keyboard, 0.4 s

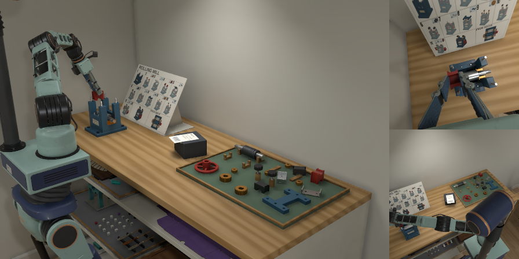R -494 631 2192, 33 90 27, 64 0 -77, 29. Base. Camera 830, 0 36 93, 100 1 0

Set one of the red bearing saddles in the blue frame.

> f33 x11
